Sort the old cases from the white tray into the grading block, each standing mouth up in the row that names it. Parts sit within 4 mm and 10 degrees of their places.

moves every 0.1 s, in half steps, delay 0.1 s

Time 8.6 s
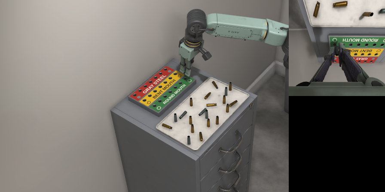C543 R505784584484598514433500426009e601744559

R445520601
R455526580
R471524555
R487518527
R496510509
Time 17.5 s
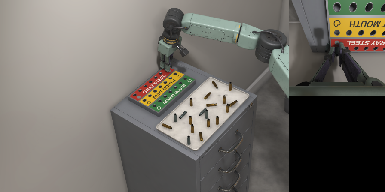C543 R487793602484598515433500426010e579746557

R500506500500500500509
R501504502
hold
R500500500
hold
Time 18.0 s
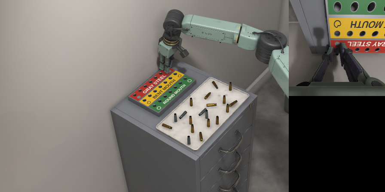C543 R487794602484597515433500426019e579747557

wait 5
R500498500
hold
hold
hold
R520482481499500498500
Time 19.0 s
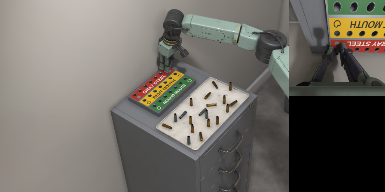C543 R487794602484597515433500426019e579747557

R542464459496500497500e548488507
R565468441496500496500e569492508
R576486429492500493500e577502506
R580498422491500491500
R582498421491500491500
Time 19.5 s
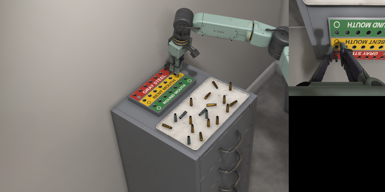C543 R501788588487598512433500426019e597745559

R584500418491500491500
R582500419491500491500
R582502419491500491500
R582500421491500491500e569486486
R583500421489500492500e571472480
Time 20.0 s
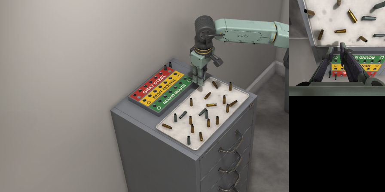C543 R523788567494600506433500426019e617745557

R578500423489500492500e564476480
R562502440492500493500
R544502458495500494500
R522502478496500496500
hold
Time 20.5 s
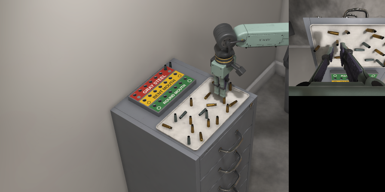C543 R539788551499600501433500426019e629741553

hold
hold
R500514500
R500530500
R500536500
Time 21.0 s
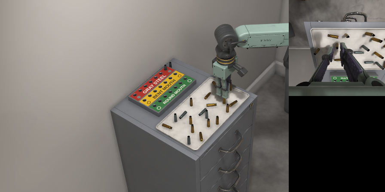C543 R539789551500600500433500426019e628742553

R500532500
R500520500
R500508500500500500488
hold
hold
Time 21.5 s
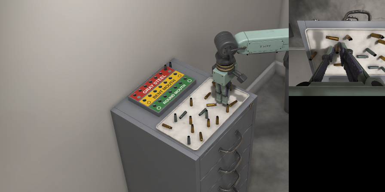C543 R539796551500600500433500426017e629745553

hold
hold
hold
R500496500500500500497
R496480506
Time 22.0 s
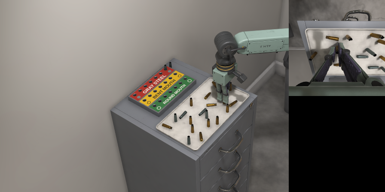C543 R539796551500600500433500426008e629745553

R490462516
R471448541
R452446566
R442464580
R441486583
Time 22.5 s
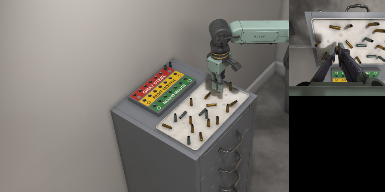C543 R533786559500600500433500426007e622740555

R441500583
R439504584
R439512584
R441520583
R454526565
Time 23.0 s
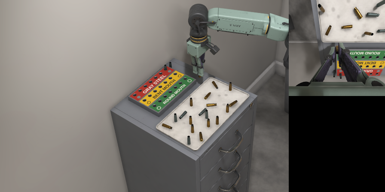C543 R517785582500600499433499426007e603739558

R471526541
R487518522
R496510509
R498504501
hold
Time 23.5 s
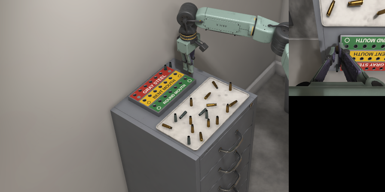C543 R510790592500600499433500426007e593741558

hold
hold
R488498486
R478496473
R474496470
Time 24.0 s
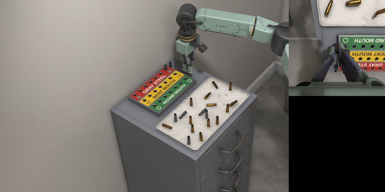C543 R508790590500600500433500426007e593741558

R479498477497500499500
R487502488
R496504496
hold
hold
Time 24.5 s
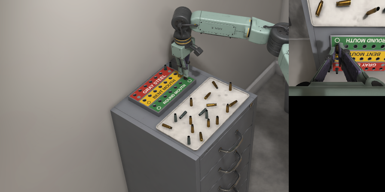C543 R505790586501600499433499426007e589741558

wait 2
R498504501
R498508501
R500512500
R500512500
R500512500
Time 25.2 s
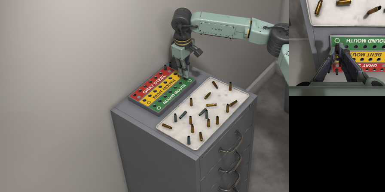C543 R505792586500600499433499426007e589742558

R500512500
R500512500
R500510500
R500506500
R500504500500500500512
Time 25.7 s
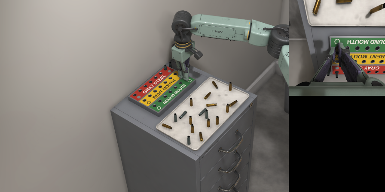C543 R505794586500600499433499426007e589743558

hold
hold
hold
hold
hold
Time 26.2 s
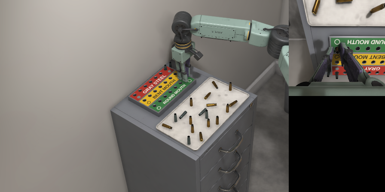C543 R505795586500600499433499426019e589743558

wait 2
R500480500
R501460502
R496460509502500504500
R487474522505500506500
R476488546509500509500
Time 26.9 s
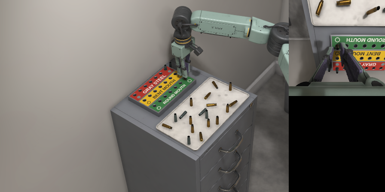C543 R504789587499600499433499426020e589740558

R465496564513500513500
R459500574517500516500
R460502571517500516500
R468502556514500515500
R477502538510500511500
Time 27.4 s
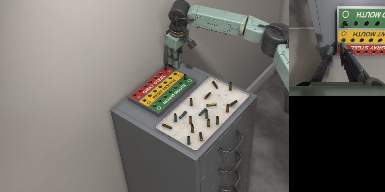C543 R495787603488599510433500426020e583740557

R487500520
hold
hold
hold
R500512500
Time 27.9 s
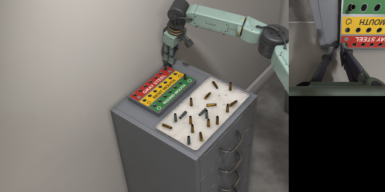C543 R492787608484598515433500426019e581741557

R500526500
R500534500
R500530500501500502500
R500520500
R503508501500500500487
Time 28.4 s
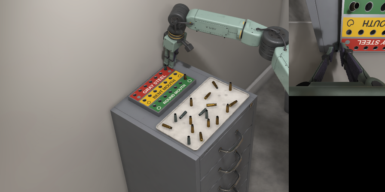C543 R492793608483597515433500426019e582744558

hold
hold
hold
hold
hold
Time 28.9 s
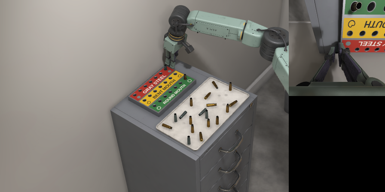C543 R492794608483597515433500426008e583745558

R500496500
R500480500
R500460500
R496442497
R490434489
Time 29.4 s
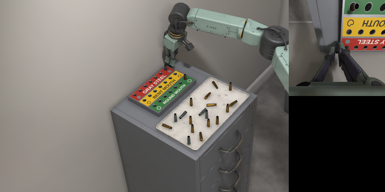C543 R493790608483597515433500426008e583742558

R466450463502500499500
R446478440
R446508442
R469528464
R485534483e496526502
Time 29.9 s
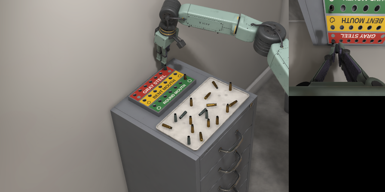C543 R483781598483597516433501426008e576737556

R495526494e497522504
R500516500
R501508502
hold
hold
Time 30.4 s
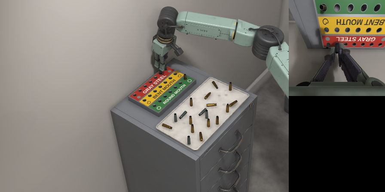C543 R482787596483597516433500426008e576741556

hold
R500502500
R500506500
R500510500
R500512500
R502512499
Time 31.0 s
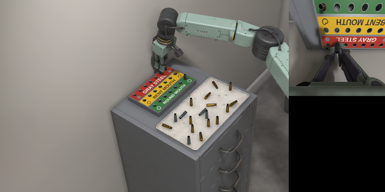C543 R481788596483597516433500426008e576742556

R502512499
R500512500
R500512500
R500508500
R500504500
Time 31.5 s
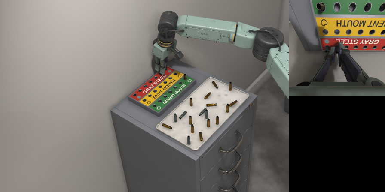C543 R482791596483597516433500426008e576743556

R500502500
hold
hold
hold
R500500500500500500511
hold
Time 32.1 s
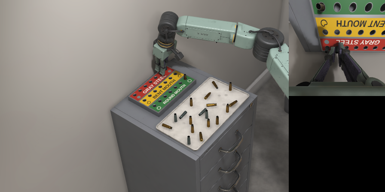C543 R482792596483597516433500426008e577743556

hold
hold
R512492487499500498500
R533480468496500497500
R560476446496500496500
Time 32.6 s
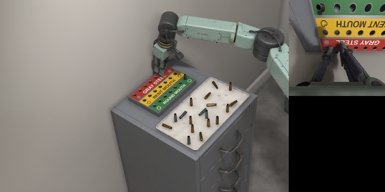C543 R482791595484597515433501426019e577743557

R578488428495500494500
R590498415492500493500
R592500412491500491500
R592500412491500491500
R590500412491500491500
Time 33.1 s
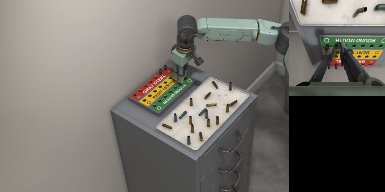C543 R503788576489599511433501426019e599741558

R594500411491500491500
R594500411491500491500
R594500411490500489500
R591502414488500490500e564510484
R579500425491500491500
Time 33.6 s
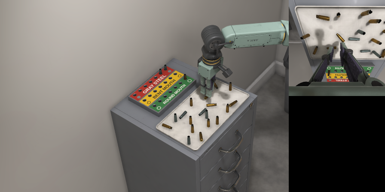C543 R527788552495600505433501426019e619739555

R560500446493500495500
R537500466496500496500
R515502486
hold
hold
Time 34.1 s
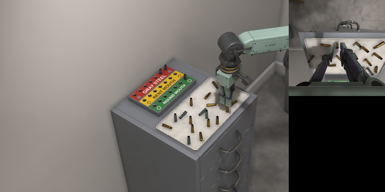C543 R541788539500600501433500426019e629741552

hold
R500514500
R499530498
R499536498
R500532500
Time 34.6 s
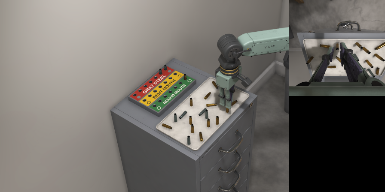C543 R541791539500600500433500426019e629742553

R500520500
R500508500500500500487
R500502500
hold
hold
